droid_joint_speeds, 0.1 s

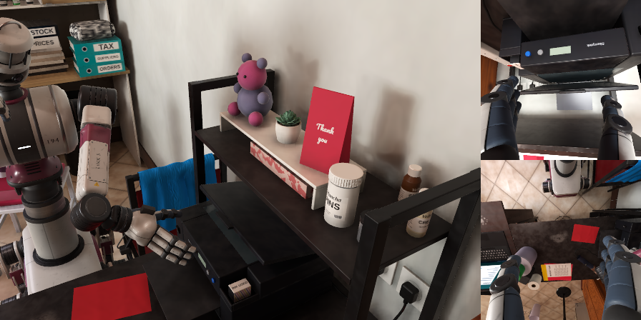R joints 158 15 74 70 -38 -110 -34, 460 -74 549, 0 0 -100, 0 100 0, 126, tips 0 -75 145, 23 74 147, 0 74 147, -23 74 147. L joints 130 -4 18 63 -73 -83 27, 705 311 241, 12 84 -52, -97 20 11, 126, tips 0 76 145, 23 -74 147, 0 -74 147, -23 -74 147. Torso joints 165. Camera 1443 74 892, -76 42 -50, 48 88 0

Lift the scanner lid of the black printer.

[0.00, 0.00, 0.00, 0.00, 0.00, 0.00, 0.00, 0.00, 0.000, 0.000, 0.000, 0.000, 0.000, 0.000, 0.000, 0.000, 0.000, 0.000, 0.000, 0.000, 0.31, 0.02, -0.17, 0.88, -0.49, 0.70, 0.57, 0.00, 0.000, 0.000, 0.000, 0.000, 0.000, 0.000, 0.000, 0.000, 0.000, 0.000, 0.000, 0.000, 0.000]
